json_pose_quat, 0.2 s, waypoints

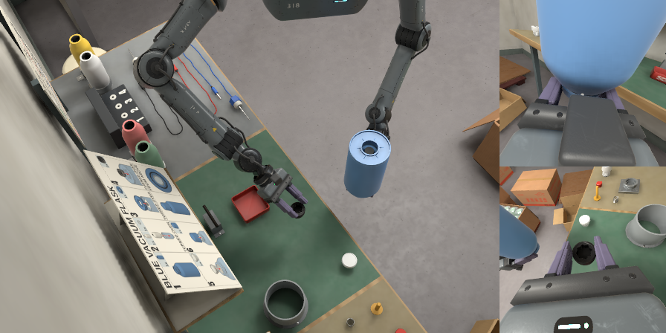R 571 -105 178, 51 64 -58, 79 -62 1, 43. L 461 108 34, 92 -39 0, -39 -92 0, 67. Camera 1210 -149 1627, -48 -6 -88, 5 100 -9
{"right": {"position": [0.571, -0.105, 0.178], "rotation": [0.199, -0.799, -0.389, -0.414], "gripper": 0.043}, "left": {"position": [0.461, 0.108, 0.034], "rotation": [0.140, 0.692, -0.138, 0.694], "gripper": 0.067}}

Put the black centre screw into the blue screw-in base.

{"right": {"position": [0.556, -0.072, 0.224], "rotation": [0.192, -0.806, -0.384, -0.409], "gripper": 0.037}, "left": {"position": [0.461, 0.108, 0.035], "rotation": [0.140, 0.691, -0.138, 0.695], "gripper": 0.059}}
